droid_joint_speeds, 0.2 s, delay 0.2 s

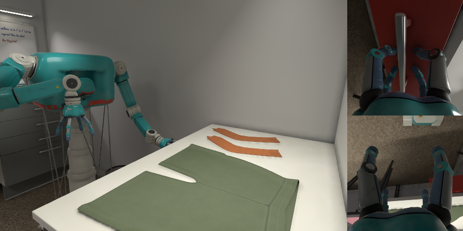R joints 52 44 -48 115 69 -105 25, 399 -193 899, 1 -1 -100, 71 71 0, 126, tips 0 -73 123, 72 0 123, 0 72 123, -72 0 123. L joints 8 17 -22 72 -72 -25 -36, 551 323 705, 95 14 -26, 8 73 68, 49, tips 0 31 123, 31 0 123, 0 -31 123, -31 0 123. Torso joints 452. Base. Camera 1304 -584 1177, -65 73 -21, 75 66 2

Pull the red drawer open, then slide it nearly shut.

[0.00, 0.00, 0.00, 0.01, 0.00, 0.00, 0.01, 0.00, 0.000, 0.000, 0.000, 0.000, 0.000, 0.000, 0.000, 0.000, 0.000, 0.000, 0.000, 0.000, -0.16, 0.03, -0.02, 0.21, 0.04, -0.05, -0.08, 0.53, 0.000, 0.016, 0.000, 0.009, 0.000, -0.002, 0.000, -0.007, 0.000, -0.016, 0.000, -0.004, 0.000, 0.000, 0.000, 0.00]
